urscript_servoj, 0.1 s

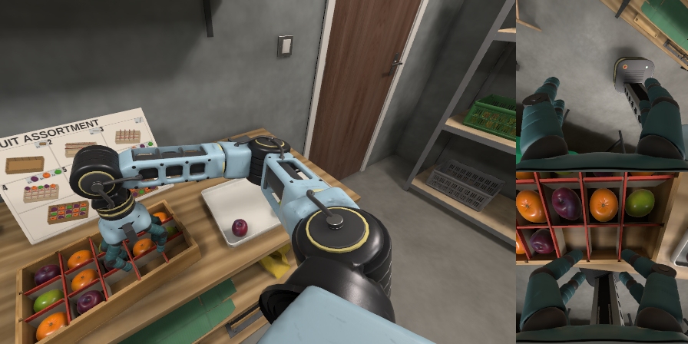R joints 72 52 -67 111 -98 101 -12, 449 -201 122, 1 1 -100, -38 -92 -1, 51, tips 19 -33 131, 19 34 131, -19 34 131, -19 -34 131. L joints 28 119 -6 119 -55 98 -68, 321 385 297, 0 0 -100, 0 -100 0, 112, tips 19 66 131, 19 -66 131, -19 -66 131, -19 66 131. Torso joints 644. Base. Head -62 38. Camera 93 -76 557, 37 -70 -61, -89 -46 0
servoj([1.2541, 0.8991, -1.1641, 1.9318, -1.7075, 1.7703, -0.2013]) # right
rq_move(139) # right
set_thumb([0.019, -0.033, 0.131]) # right
set_index([0.019, 0.034, 0.131]) # right
set_middle([-0.019, 0.034, 0.131]) # right
set_ring([-0.019, -0.034, 0.131]) # right
servoj([0.4919, 2.0802, -0.1047, 2.0724, -0.9617, 1.7045, -1.1823]) # left
rq_move(0) # left
set_thumb([0.019, 0.066, 0.131]) # left
set_index([0.019, -0.066, 0.131]) # left
set_middle([-0.019, -0.066, 0.131]) # left
set_ring([-0.019, 0.066, 0.131]) # left
set_torso([0.644])
set_base([0.000, 0.000, 0.0000])
set_head([-1.0886, 0.6597])

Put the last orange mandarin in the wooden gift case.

servoj([1.1943, 1.1768, -1.1153, 2.0914, -1.6442, 1.7296, -0.2959]) # right
rq_move(138) # right
set_thumb([0.019, -0.034, 0.131]) # right
servoj([0.4906, 2.0809, -0.1035, 2.0732, -0.9628, 1.7039, -1.1816]) # left
set_base([0.000, 0.000, 0.0001])
set_head([-1.0863, 0.6600])
